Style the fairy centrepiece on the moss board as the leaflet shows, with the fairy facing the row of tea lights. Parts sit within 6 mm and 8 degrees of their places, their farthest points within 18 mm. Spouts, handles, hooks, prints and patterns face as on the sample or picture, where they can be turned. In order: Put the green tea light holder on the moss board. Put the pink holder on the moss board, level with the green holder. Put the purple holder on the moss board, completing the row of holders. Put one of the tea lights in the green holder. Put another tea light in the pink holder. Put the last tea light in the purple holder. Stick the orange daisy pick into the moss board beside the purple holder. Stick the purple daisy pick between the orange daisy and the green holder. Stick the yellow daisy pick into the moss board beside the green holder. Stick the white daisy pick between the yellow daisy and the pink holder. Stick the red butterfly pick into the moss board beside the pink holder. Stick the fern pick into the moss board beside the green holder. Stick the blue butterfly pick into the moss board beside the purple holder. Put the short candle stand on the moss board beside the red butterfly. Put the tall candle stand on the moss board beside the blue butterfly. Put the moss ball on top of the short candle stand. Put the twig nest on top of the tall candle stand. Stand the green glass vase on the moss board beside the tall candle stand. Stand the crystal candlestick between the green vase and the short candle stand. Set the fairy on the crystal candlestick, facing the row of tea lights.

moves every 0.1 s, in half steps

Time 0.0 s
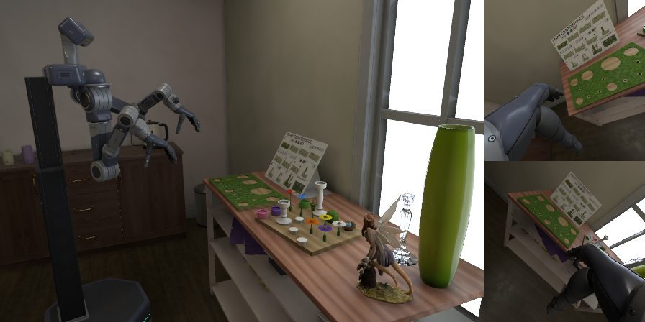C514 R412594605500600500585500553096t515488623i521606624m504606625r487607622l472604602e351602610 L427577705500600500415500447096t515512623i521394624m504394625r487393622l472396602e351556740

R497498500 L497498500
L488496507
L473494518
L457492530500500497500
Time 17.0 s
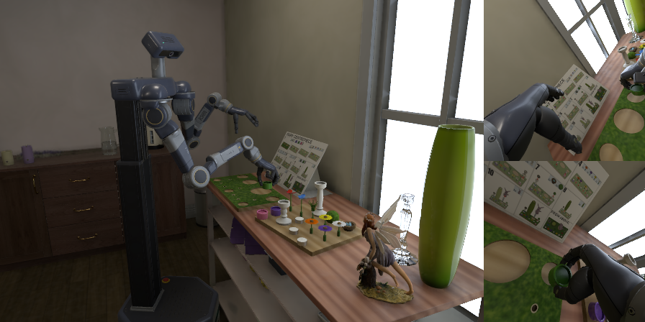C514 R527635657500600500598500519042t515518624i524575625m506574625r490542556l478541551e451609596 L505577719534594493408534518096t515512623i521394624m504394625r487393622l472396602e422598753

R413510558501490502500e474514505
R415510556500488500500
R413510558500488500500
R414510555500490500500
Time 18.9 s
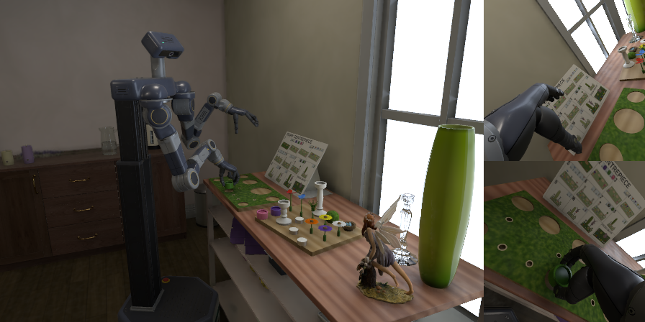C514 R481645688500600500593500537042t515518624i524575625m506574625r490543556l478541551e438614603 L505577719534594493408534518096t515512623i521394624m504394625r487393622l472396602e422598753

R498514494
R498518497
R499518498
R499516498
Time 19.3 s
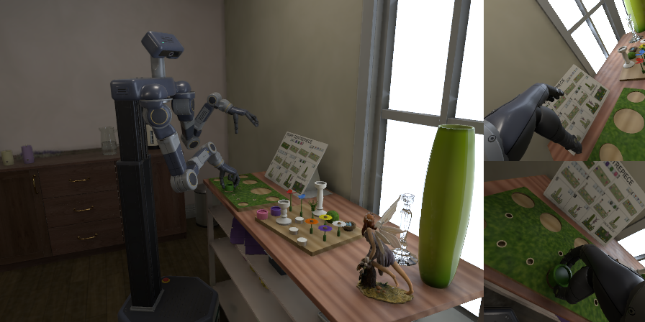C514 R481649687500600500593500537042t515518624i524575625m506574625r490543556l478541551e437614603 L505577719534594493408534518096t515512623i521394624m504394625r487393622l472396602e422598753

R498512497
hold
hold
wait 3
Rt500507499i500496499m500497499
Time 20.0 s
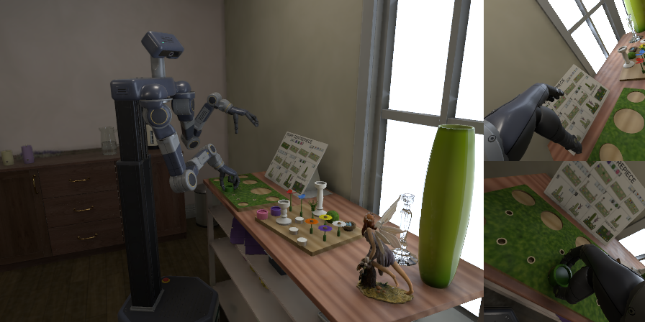C514 R481651687500600500593500537042t515518624i524575625m506574625r490543556l478541551e436614602 L505577719534594493408534518096t515512623i521394624m504394625r487393622l472396602e422598753

Rt500501500i500499500m500499500
Rt500498500i500502500m500501500
Rt500497500i500503500m500503500
Rt500497500i500504500m500504500
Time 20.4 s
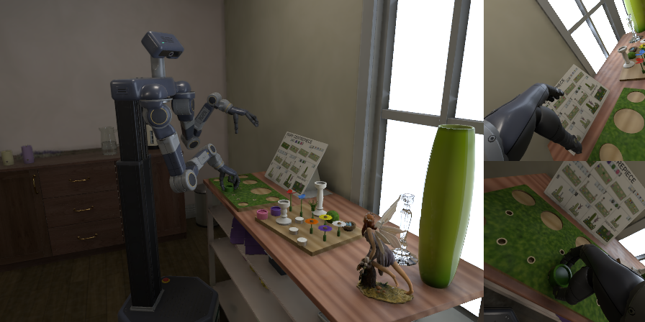C514 R481651687500600500593500537047t515516624i524578625m506577625r490543556l478541551e436614602 L505577719534594493408534518096t515512623i521394624m504394625r487393622l472396602e422598753

Rt500493500i500508500m500508500r500499502l500499501
Ri500506500m500507500r500497503l501497503
Rr500498506l501498505
Rr500499504
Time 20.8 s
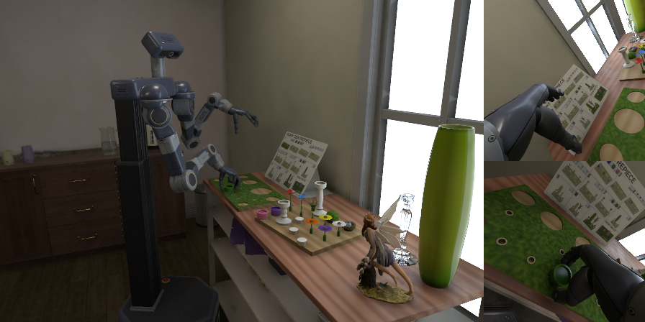C514 R481651687500600500593500537060t515509624i524584625m506584625r490540560l479539555e436614602 L505577719534594493408534518096t515512623i521394624m504394625r487393622l472396602e422598753

Rr500500503
R499492498r500500502l500501503
R499478498r500500502l500500504
R503464498r500500502l500500503
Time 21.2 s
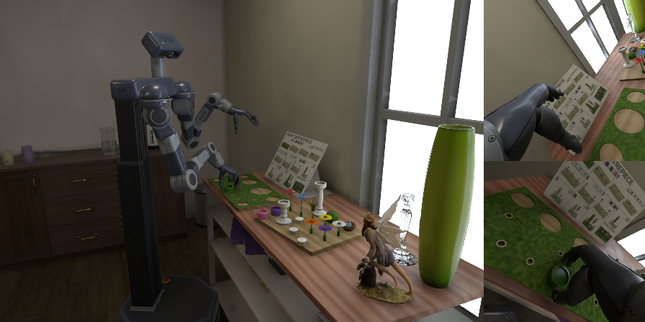C514 R481648687500600500593500537060t515509624i524584625m506584625r490540563l478539559e437614602 L505577719534594493408534518096t515512623i521394624m504394625r487393622l472396602e422598753

R511454492r500500502
R535456476500494500500r500500502e518496491
R566472458500488500500r500500502e515498476
R586486445500480500500
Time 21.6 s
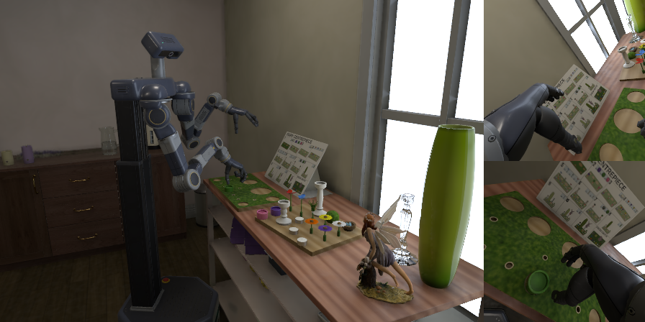C514 R491640681500600500590501543060t515509624i524584625m506584625r490540566l478539559e440613601 L505577719534594493408535518096t515512623i521394624m504394625r487393622l472396602e422598753

R594492442500474500500
R593494440502470499500
R590496440502468499500
R585494434500468500500
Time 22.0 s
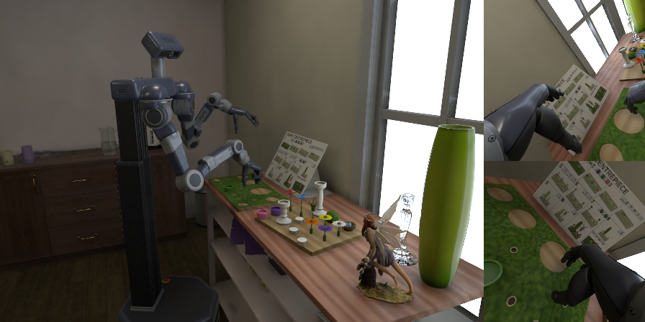C514 R512639668499600500578501562060t515509624i524584625m506584625r490540566l478539559e444612595 L505577719534594493408535518096t515512623i521394624m504394625r487393622l472396602e422598753

R578494424500470500500
R562494413500470497500
R548494404500468497500
R530494397500468500500
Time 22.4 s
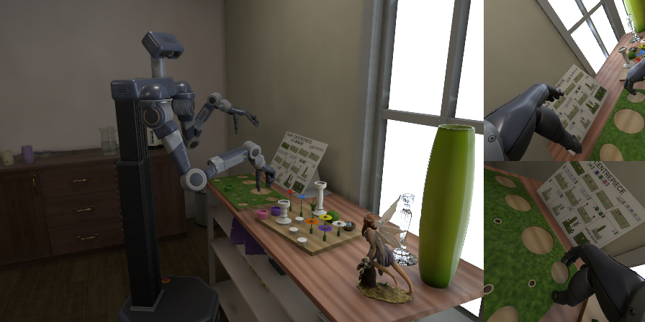C514 R526638649500600500562500579060t515509624i524584625m506584625r490540566l478539559e449609587 L505577719534594493408534518096t515512623i521394624m504394625r487393622l472396602e422598753

R515494394500468500500
R501494392500468500500e496492455
R488496391500470500500e490492457
R480496390500470500500
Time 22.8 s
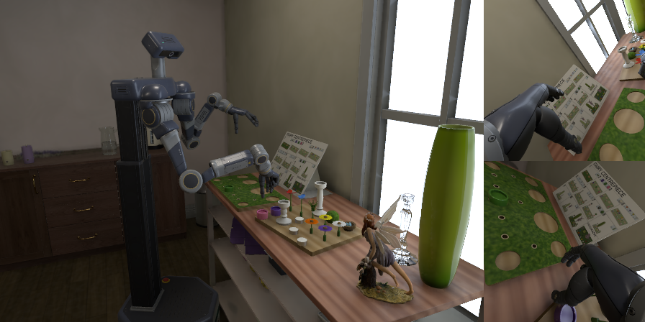C514 R526637625500600501542499591060t515509624i524584625m506584625r490540566l478539559e448607578 L505577719534594493408534518096t515512623i521394624m504394625r487393622l472396602e422598753

R476496391500468500500
R477496400497472500500
R481498414498482501500
R485504434498488501500
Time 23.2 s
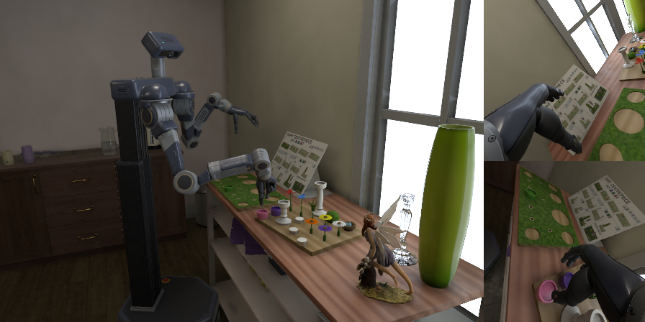C514 R522637604500600501525499597060t515509624i524584625m506584625r490540566l478539559e445606572 L505577719534594493408535518096t515512623i521394624m504394625r487393622l472396602e422598753

R490512453
R491514472500498500500
R493512488
R498508497
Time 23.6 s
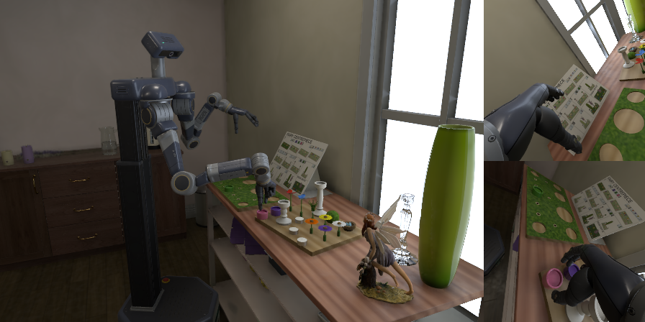C514 R520640599500600501524499597060t515509624i524584625m506584625r490540566l478539559e444606570 L505577719534594493408534518096t515512623i521394624m504394625r487393622l472396602e422598753

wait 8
R498500501
hold
hold
hold
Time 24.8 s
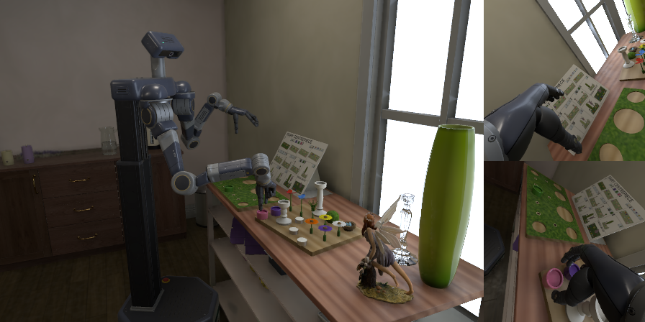C514 R520640599500600500524500597060t515509624i524584625m506584625r490540566l478539559e444606570 L505577719534594493408534518096t515512623i521394624m504394625r487393622l472396602e422598753

R497508500
R497518500
R498524501
R498526501
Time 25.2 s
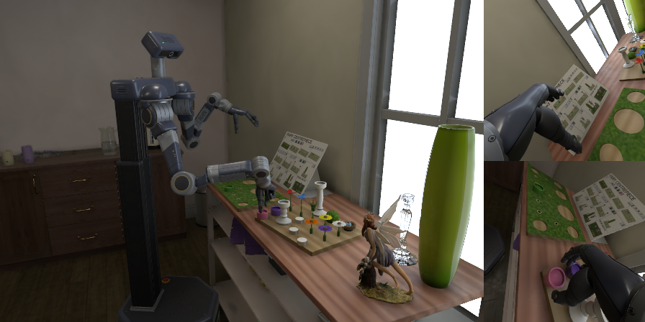C514 R520644599500600500524500597060t515509624i524584625m506584625r490540566l478539559e443607571 L505577719534594493408534518096t515512623i521394624m504394625r487393622l472396602e422598753

R497526500
R497524500
R497518500
R497512500
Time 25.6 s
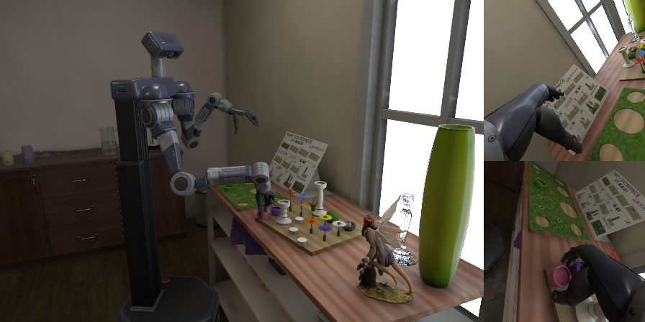C514 R520649599500600500523500597060t515509624i524584625m506584625r490540566l478539559e442607572 L505577719534594493408534518096t515512623i521394624m504394625r487393622l472396602e422598753

hold
hold
R500500500
hold
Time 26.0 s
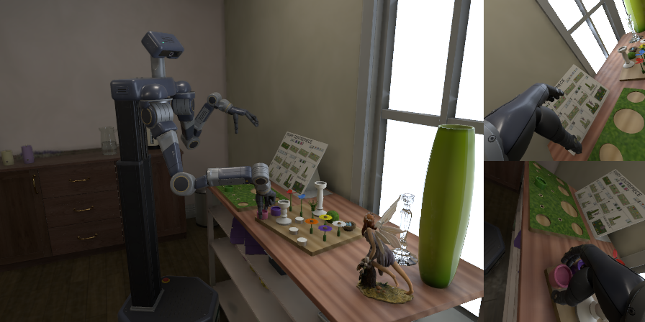C514 R520650599500600500524500597060t515509624i524584625m506584625r490540566l478539559e442608572 L505577719534594493408534518096t515512623i521394624m504394625r487393622l472396602e422598753

hold
Rt500504500i500496500m500496500
Rt500512500i500488500m500488500
Rt500512500i500488500m500488500
Rt500511500i500489500m500489500
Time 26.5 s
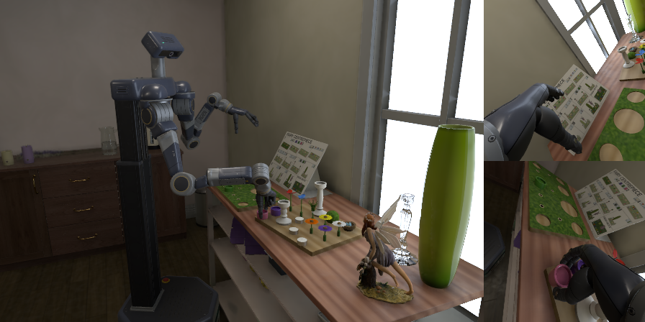C514 R520650599500600500524500597044t515517625i524575625m506575625r490540566l478539559e442608572 L505577719534594493408534518096t515512623i521394624m504394625r487393622l472396602e422598753

Rt500501500i499501500m500501500
R497498500498500501500t501508499i499499500m500499499r500501498l501500498
Rt501514498i499497499m500497498r500500497
Ri499494499m500495498l501500497
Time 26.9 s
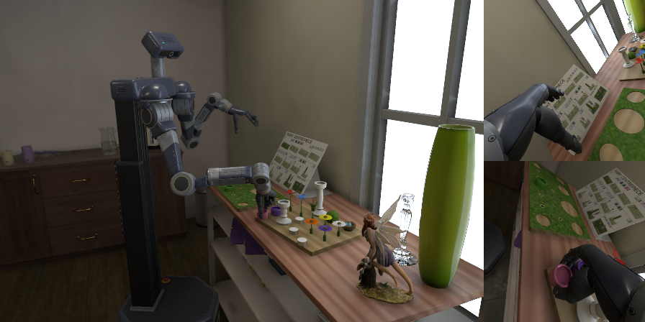C514 R520650599499600500524500597043t515518625i524576626m506576625r490541564l479539558e443607572 L505577719534594493408534518096t515512623i521394624m504394625r487393622l472396602e422598753

R499498498t501515497i499490498m500491498r500500497
R499488498r500500497l501500498
R497476500l500500498
R497464502r500500497l500500498
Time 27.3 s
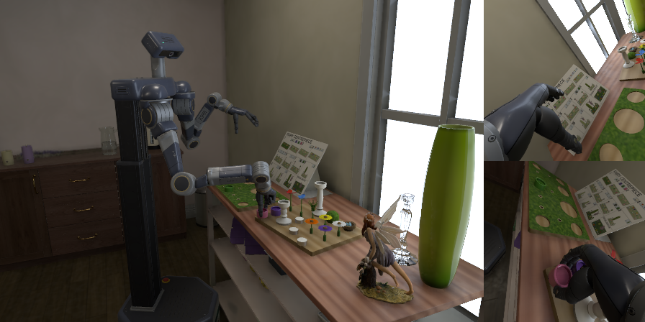C514 R520647599499600500524500597042t515518624i524575625m506574625r490540561l479539555e443607572 L505577719534594493408534518096t515512623i521394624m504394625r487393622l472396602e422598753

R493458510500498500500
R481466532500492500500i499492499r500501497l500501498
R466480558500486500500e493506508
R456492581500480500500
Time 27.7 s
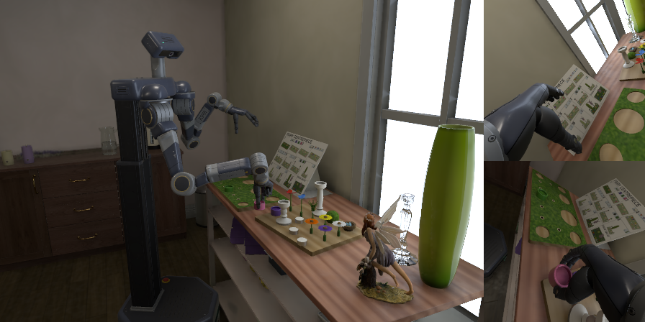C514 R517641606500600500518501598042t515518624i524575625m506574625r490541558l479540553e442608572 L505577718534594493408534518096t515512623i521394624m504394625r487393622l472396602e422598753

R451498592500476500500t500515497r500501498l500501498
R449502596500474500500
R450504593502474499500
R454506582503478500500r499501499l500501499
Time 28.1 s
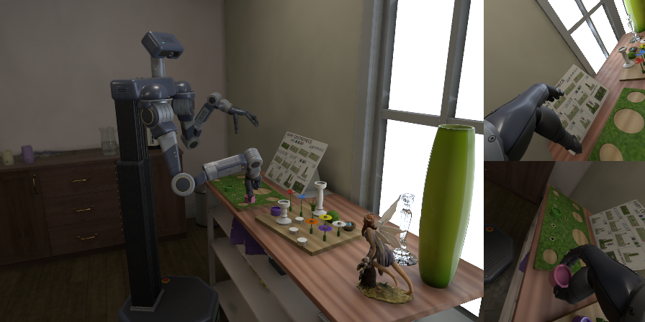C514 R506641627500600499499501600042t515518624i524575625m506574625r490542556l478541551e440610578 L505577719534594493408534518096t515512623i521394624m504394625r487393622l472396602e422598753

R460506567501482502500
R473510548500488500500
R483516530500494500500
R491516514
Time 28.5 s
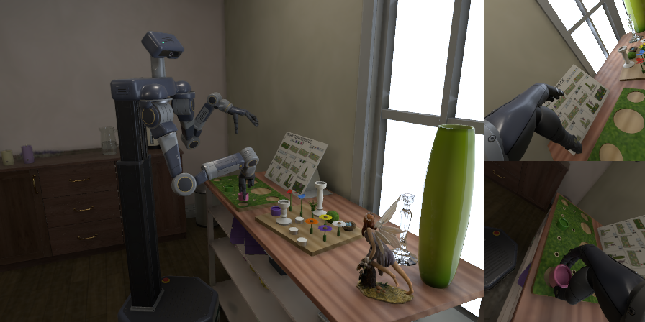C514 R500644639500600499489501599042t515518624i524575625m506574625r490542556l478542551e440611581 L505577719534594493408534518096t515512623i521394624m504394625r487393622l472396602e422598753

R494510505502498499500
R497504500
hold
hold
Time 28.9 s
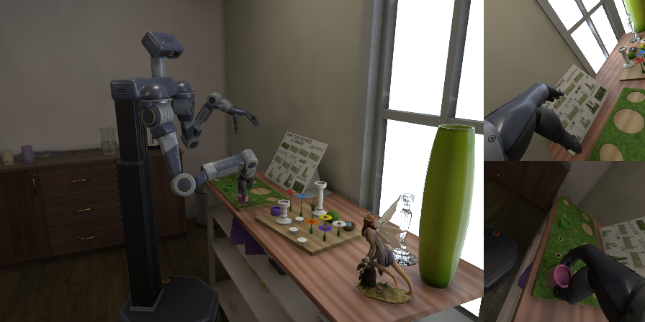C514 R499645639500600500488500599042t515518624i524575625m506574625r490542556l478542551e439612581 L505577719534594493408534518096t515512623i521394624m504394625r487393622l472396602e422598753

hold
hold
R497506500
R500514500
R500518500
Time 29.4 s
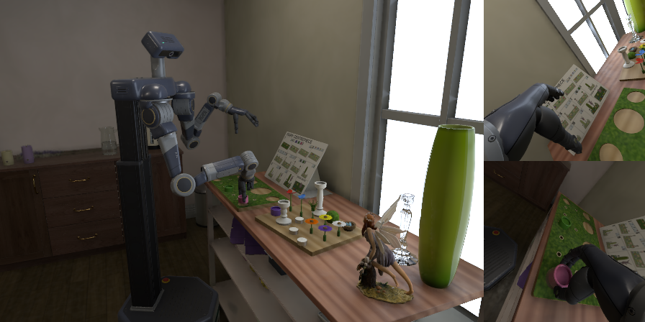C514 R500648639500600500488500599042t515518624i524575625m506574625r490542556l478542551e439612582 L505577719534594493408534518096t515512623i521394624m504394625r487393622l472396602e422598753

R497518500
R497514500
R499508498
R499504498
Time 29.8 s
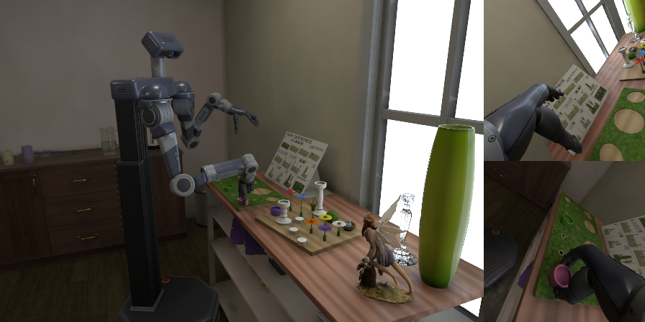C514 R500651640500600500488500599042t515518624i524575625m506574625r490542556l478542551e438612582 L505577719534594493408534518096t515512623i521394624m504394625r487393622l472396602e422598753

hold
hold
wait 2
Rt500508499i500496499m500496499
Rt500499500i500499500m500499500
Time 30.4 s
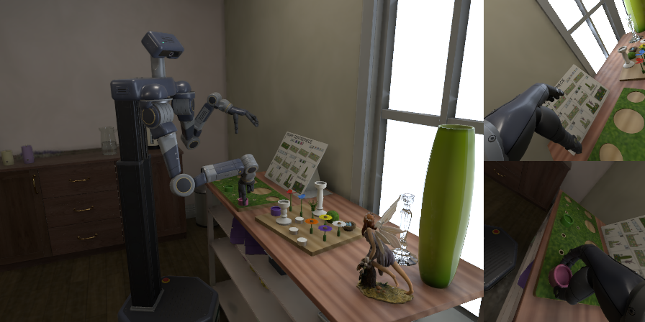C514 R500651640500600500488500599043t515517624i524575625m506574625r490542556l478542551e438612582 L505577719534594493408534518096t515512623i521394624m504394625r487393622l472396602e422598753

Rt500498500i500502500m500502500
Rt500498500i500503500m500503500
Rt500497500i500505500m500504500
Rt500493500i500508500m500508500r500499502l500499501
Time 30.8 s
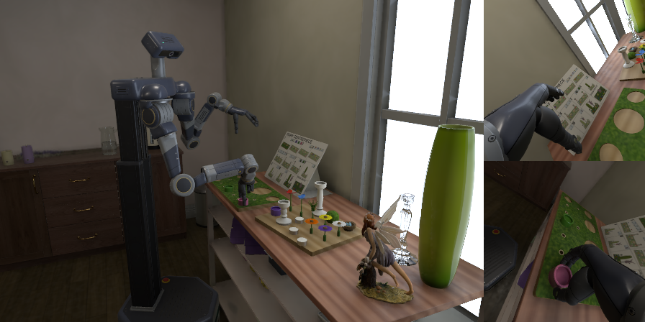C514 R500651640500600500488500599050t514514624i524579625m506578625r490542556l478542551e438612582 L505577719534594493408534518096t515512623i521394624m504394625r487393622l472396602e422598753

Rt500494500r500498506l501497503
Rr500499505l500499504
Rt501499500l501498504
Rr500500502l501499506
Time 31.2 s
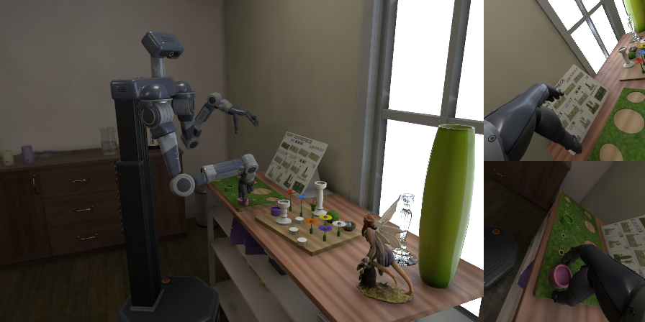C514 R500651640500600500488500599060t515509624i524584625m506584625r490541561l478540555e438612582 L505577719534594493408534518096t515512623i521394624m504394625r487393622l472396602e422598753

R497492500r500500502
R497480500r500500502
R502464496r500500502
R507452490r500500502
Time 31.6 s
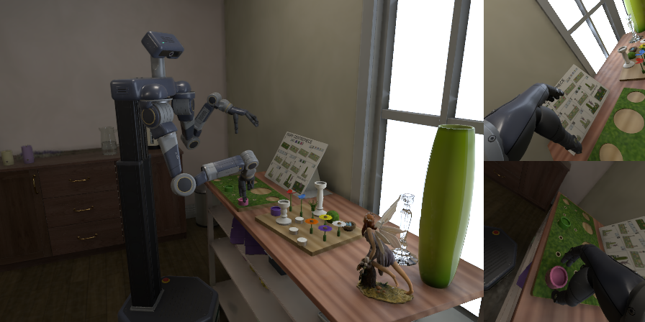C514 R500645639500600500488500599060t515509624i524584625m506584625r490541564l479539559e440612582 L505577719534594493408534518096t515512623i521394624m504394625r487393622l472396602e422598753

R525456474501502494500r500500502
R552468449500504487500r500500502e524484475
R567480432502506483500e523482470
R572488429503506480500
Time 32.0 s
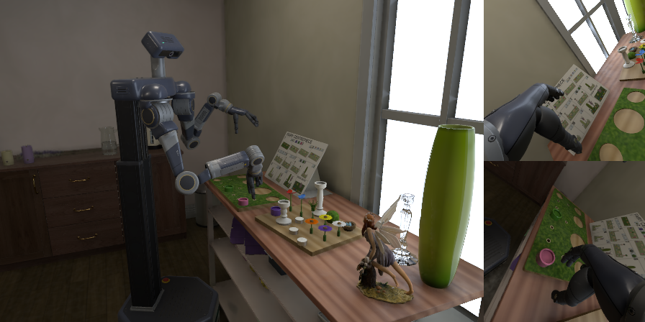C514 R513639628510599501492500600060t515509624i524584625m506584625r490541566l479539559e444608577 L505577719534594493408534518096t515512623i521394624m504394625r487393622l472396602e422598753

R572490429502506479500
R572490429500506480500
R567492432500506480500
R558494444500504483500
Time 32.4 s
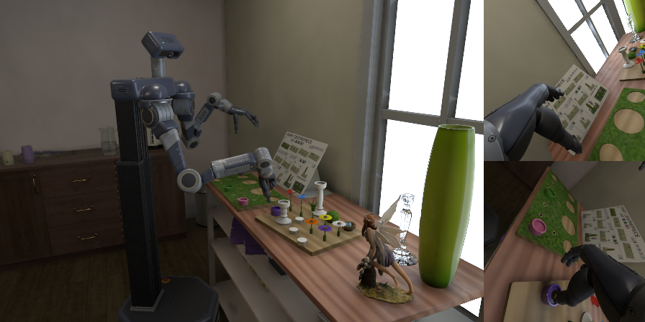C514 R529637613525597501496500600060t515509624i524584625m506584625r490541566l479539559e448605573 L505577719534594493408534518096t515512623i521394624m504394625r487393622l472396602e422598753

R545500456500504487500
R532508469
R517512480500502497500
R506512491500500497500
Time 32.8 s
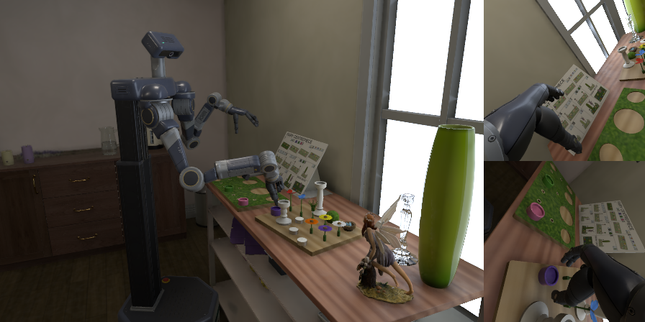C514 R535639607529596501498500600060t515509624i524584625m506584625r490541566l479539559e451603571 L505577719534594493408534518096t515512623i521394624m504394625r487393622l472396602e422598753

R500508497
hold
hold
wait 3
R497506502
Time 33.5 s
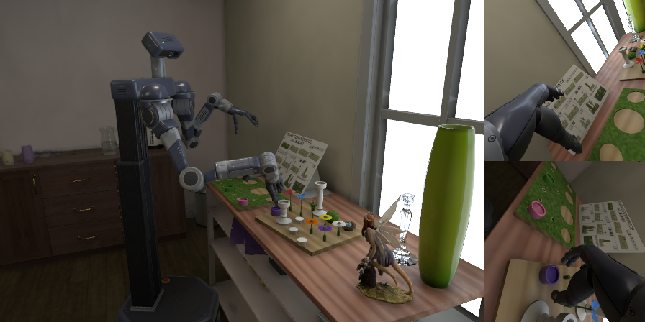C514 R536640607529596501497500600060t515509624i524584625m506584625r490541566l479539559e451603571 L505577719534594493408534518096t515512623i521394624m504394625r487393622l472396602e422598753

R498512504
R498520507
R499526506
R498530504
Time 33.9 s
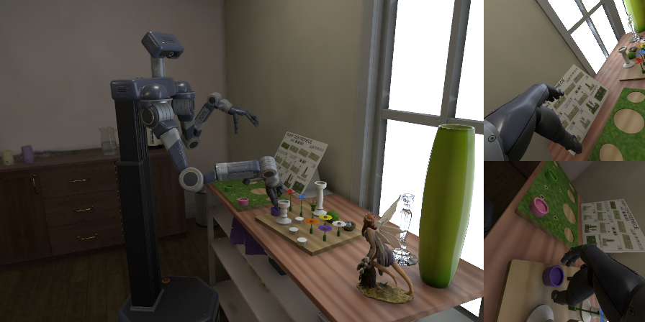C514 R536645608529596501497500600060t515509624i524584625m506584625r490541566l479539559e450604572 L505577719534594493408534518096t515512623i521394624m504394625r487393622l472396602e422598753

R498528501
R499522498
R497516500
hold
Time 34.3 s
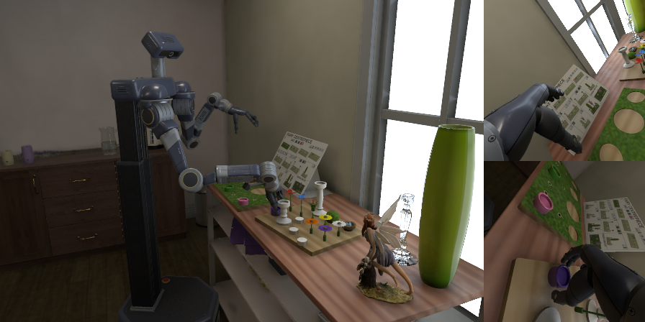C514 R536650608529596501497500600060t515509624i524584625m506584625r490541566l479539559e450604573 L505577719534594493408534518096t515512623i521394624m504394625r487393622l472396602e422598753

hold
R499498498
hold
Rt500505500i500496500m500496500
Rt500512500i500488500m500488500
Rt500512500i500488500m500488500
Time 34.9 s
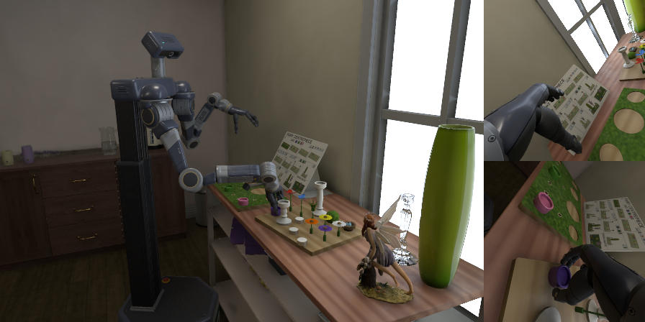C514 R536650608529596501497500600047t515516624i524577626m506577625r490541566l479539559e450604573 L505577719534594493408534518096t515512623i521394624m504394625r487393622l472396602e422598753

Rt500511500i500489500m500489500
Rt500502499i500500499m500500499
Rt501509498i499499499m500499498r500500498l500501498
Rt501515497i499497499m500497498r500500497l501500497
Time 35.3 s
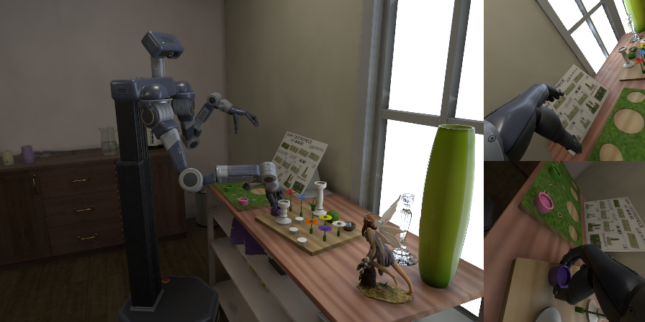C514 R536650608529596501497500600043t515518624i524576625m507576625r490541565l479539558e450604573 L505577719534594493408534518096t515512623i521394624m504394625r487393622l472396602e422598753

Rt501513498i499495499
R497496500t500513498i499491499m500492498r500500497l501500497
R497488500r500500497
R497478500l500500498
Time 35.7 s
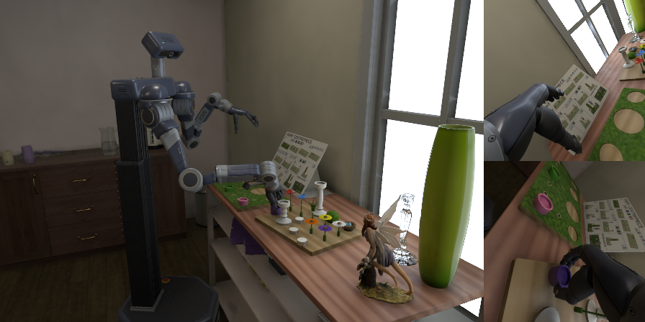C514 R536648608529596501497500600042t515518624i524575625m507575625r490540561l479539555e450604573 L505577719534594493408534518096t515512623i521394624m504394625r487393622l472396602e422598753

R498466501r500500497l500500498
R498458507
R495464534t501514498r500501497l500501498
R492476563
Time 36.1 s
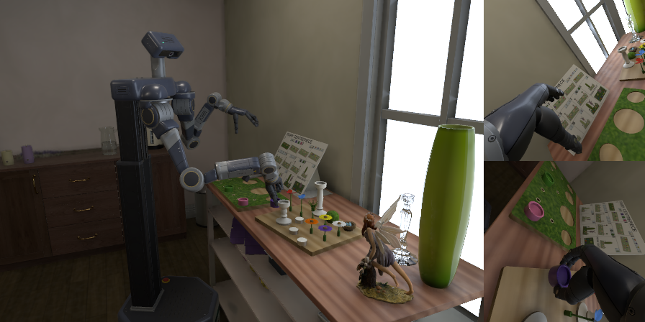C514 R535641614529596501497500600042t515518624i524575625m507575625r490541558l479540553e451604573 L505577718534594493408534518096t515512623i521394624m504394625r487393622l472396602e422598753

R490488587e510502517
R490496600m499493499r500501498l500501499e514500522
R490498603500498500500
R490498603
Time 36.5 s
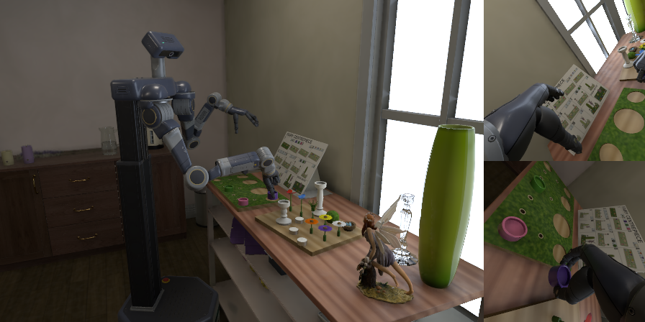C514 R533640635529596501497500600042t515518624i524575625m506574625r490542556l478541552e454604578 L505577719534594493408534518096t515512623i521394624m504394625r487393622l472396602e422598753

R490500603502498499500
R488500601502498499500r499501499l500501499
R487498602502498499500
R486498601
